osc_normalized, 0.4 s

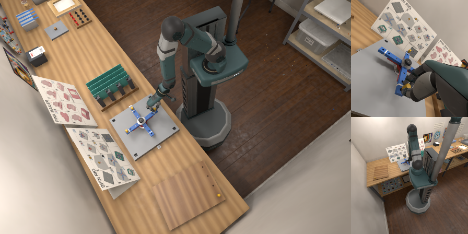R 74 -413 909, 0 -8 -100, -1 -100 8, 6, tips 15 35 124, 24 55 125, 6 57 125. Base. Camera 728 -453 2100, -41 10 -90, 40 91 -8

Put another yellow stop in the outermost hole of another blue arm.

[-0.001, 0.000, -0.092, 0.000, 0.000, 0.000, 1.00, -0.003, 0.021, -0.009, -0.003, -0.007, -0.007, 0.001, -0.008, -0.003, 0.000, 0.000, 0.000]
